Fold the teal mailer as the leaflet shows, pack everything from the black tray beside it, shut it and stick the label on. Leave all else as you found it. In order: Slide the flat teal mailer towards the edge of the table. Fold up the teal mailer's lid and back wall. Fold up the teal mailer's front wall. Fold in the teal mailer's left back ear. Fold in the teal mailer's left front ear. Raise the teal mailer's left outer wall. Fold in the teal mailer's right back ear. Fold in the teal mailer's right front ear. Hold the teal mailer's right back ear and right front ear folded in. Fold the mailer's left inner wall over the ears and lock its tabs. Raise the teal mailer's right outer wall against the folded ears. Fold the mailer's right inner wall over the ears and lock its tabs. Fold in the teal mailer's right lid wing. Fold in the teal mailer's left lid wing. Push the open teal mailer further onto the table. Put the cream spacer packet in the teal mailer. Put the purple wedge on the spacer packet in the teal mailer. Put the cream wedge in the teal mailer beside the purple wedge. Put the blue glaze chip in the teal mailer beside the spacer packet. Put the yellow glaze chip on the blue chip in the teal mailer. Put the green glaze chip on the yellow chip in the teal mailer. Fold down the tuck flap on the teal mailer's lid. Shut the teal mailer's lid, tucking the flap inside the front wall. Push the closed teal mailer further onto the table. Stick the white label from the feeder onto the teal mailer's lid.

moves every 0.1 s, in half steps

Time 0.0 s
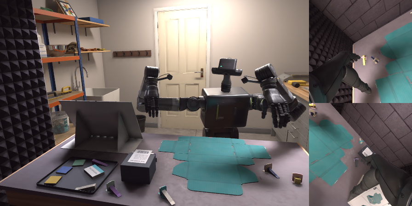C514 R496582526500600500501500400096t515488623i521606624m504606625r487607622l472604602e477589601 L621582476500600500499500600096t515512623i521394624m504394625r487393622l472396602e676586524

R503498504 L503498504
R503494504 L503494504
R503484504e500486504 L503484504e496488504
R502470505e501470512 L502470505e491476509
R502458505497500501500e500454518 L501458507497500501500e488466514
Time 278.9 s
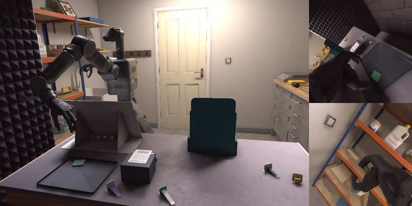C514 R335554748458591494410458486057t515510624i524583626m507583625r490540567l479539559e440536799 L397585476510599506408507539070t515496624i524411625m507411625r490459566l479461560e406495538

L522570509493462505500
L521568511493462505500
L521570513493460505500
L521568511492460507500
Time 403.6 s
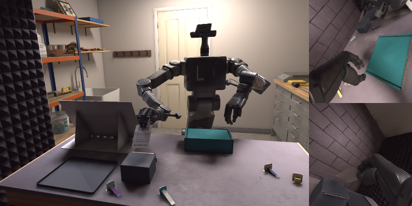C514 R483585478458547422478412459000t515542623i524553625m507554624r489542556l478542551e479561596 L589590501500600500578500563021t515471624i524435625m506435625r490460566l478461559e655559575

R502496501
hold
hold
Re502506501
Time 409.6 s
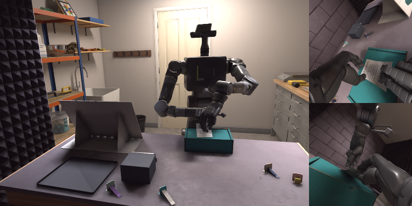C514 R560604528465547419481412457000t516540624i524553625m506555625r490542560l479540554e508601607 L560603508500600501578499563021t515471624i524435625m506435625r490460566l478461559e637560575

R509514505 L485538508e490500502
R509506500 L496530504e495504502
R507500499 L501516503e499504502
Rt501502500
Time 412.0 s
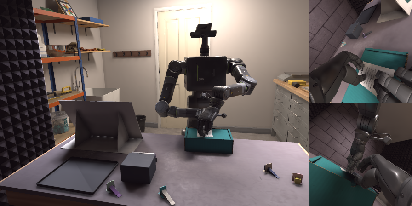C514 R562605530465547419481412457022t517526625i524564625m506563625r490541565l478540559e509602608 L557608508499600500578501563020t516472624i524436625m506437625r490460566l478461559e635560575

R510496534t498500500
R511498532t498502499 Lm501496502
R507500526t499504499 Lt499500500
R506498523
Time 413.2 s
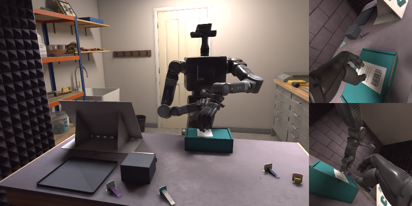C514 R567595554465547419482412457018t515530624i524564625m506563625r490540566l479539560e513612624 L560605516500600500578500563023t515472624i524434626m506433626r490460566l478461559e645558574

L500526500
L497520501
hold
L503498504
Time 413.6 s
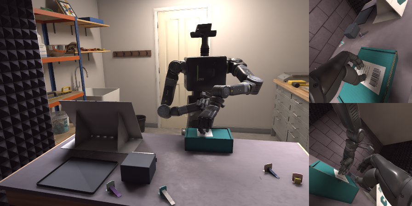C514 R567595554465547419482412457018t515530624i524564625m506563625r490540566l479539560e513612624 L560608516500600500578500563021t515472625i524436625m506437625r490460566l478461559e644560574

R501498503 L503482504t500499500i499499501m500498501
L504474511
L505476525
L508486542i500501500
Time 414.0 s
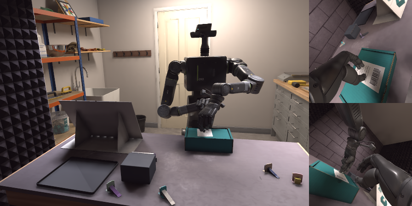C514 R566595554465547419482412457018t515530624i524564625m506563625r490540566l479539560e513612624 L560605518500600500578500563021t515471625i523435626m506435626r490460566l478461559e646559574

L511492548
L510500538
L505512521
L502520505
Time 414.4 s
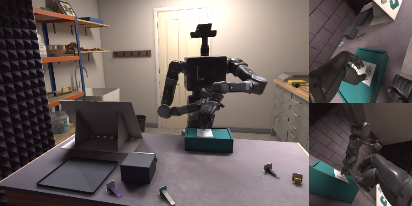C514 R567595554465547419482412457018t515530624i524564625m506563625r490540566l479539560e513612624 L562605525500600500578500563021t515471625i523435626m506435626r490460566l478461559e651560575

L500524500
L502520501
L501510503
L503492504
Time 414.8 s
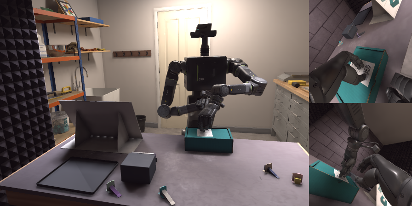C514 R567595554465547419482412457018t515530624i524564625m506563625r490540566l479539560e513612624 L561608525500600500578500563020t515471625i523436626m506435625r490460566l478461559e651562575

L503466504e504476493
L501454503
L501466503
L501488503m500501500
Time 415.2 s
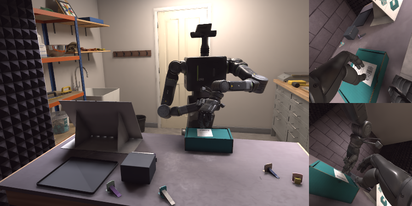C514 R567595554465547419482412457018t515530624i524564625m506563625r490540566l479539560e513612624 L562603525500600500578500563021t515471625i523436626m506435626r490460566l478461559e651558574

hold
hold
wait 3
L499496502
hold
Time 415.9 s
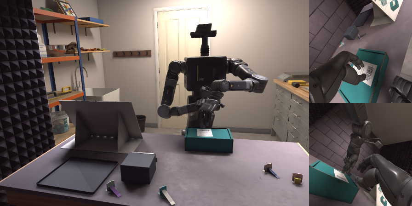C514 R567595554465547419482412457018t515530624i524564625m506563625r490540566l479539560e513612624 L561602525500600500578500563020t515471625i523436626m506436626r490460566l478461559e651558574

hold
hold
R492482503t500497500i500504500m500504500 L514470507t500502500i500498500m500498500
R481468502t500491500i500509500m500510500 L529442513t500508500i500492500m500492500
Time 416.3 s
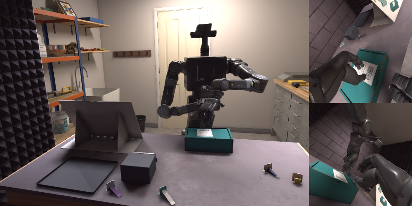C514 R565594554465547419482412457022t515528624i524565625m506565625r490540566l479539560e513612624 L563599525500600500578500563022t515472625i523435626m506435626r490460566l478461559e652558574

R475460501t500486500i500514500m500515500 L540426514t500513500i500487500m500487500
R475460501t500483500i500517500m500517500 L545430514t500517500i500484500m500483500
R475460501t500482500i500518500m500518500 L553434511t500518500i500483500m500482500
R475460501t500482500i500518500m500518500 L558440509t500518500i500482500m500482500
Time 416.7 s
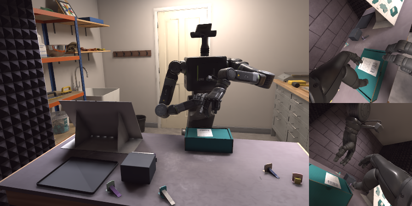C514 R560586554465547419482412457063t515508625i524586625m506586625r490540566l479539560e509610623 L572586528500600500578500563062t515491625i523415626m506414626r490460566l478461559e661552574

R476460499t500486500 L562442506t500514500i500486500m500487500
R478462500t500492500i500507500e484486487 L563444505i500492499e551470510
R486474502i500502500 L564444506
Rm500501500 L560446506
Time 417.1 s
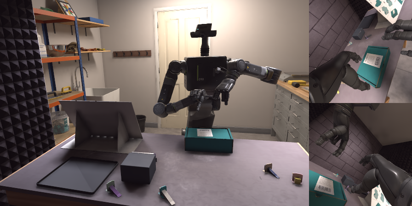C514 R557580553465547419482412457083t515498625i524596625m506595625r490540566l479539560e506608621 L584575528500600500578500563083t515503625i523404625m506404626r490460566l478461559e671547576

L539464506
R501498503
L504498502
hold
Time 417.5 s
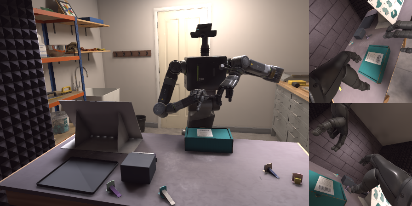C514 R557580553465547419482412457083t515498625i524596625m506596625r490540566l479539560e506608621 L588572529500600500578500563084t515503625i523404625m506404626r490460566l478461559e675545577

hold
hold
hold
hold
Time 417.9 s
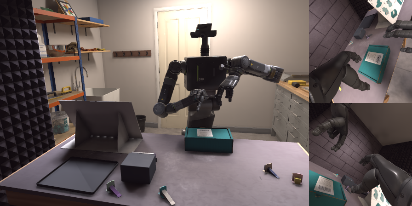C514 R557580553465547419482412457083t515498625i524596625m506596625r490540566l479539560e506608621 L588572528500600500578500563084t515503625i523404625m506404626r490460566l478461559e675545577

hold
hold
hold
hold
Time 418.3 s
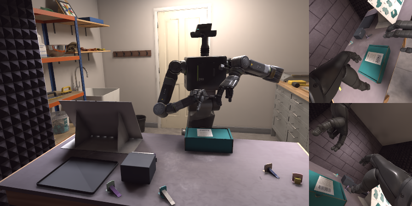C514 R557580553465547419482412457083t515498625i524596625m506596625r490540566l479539560e506608621 L588572528500600500578500563084t515503625i523404625m506404626r490460566l478461559e675545577

done
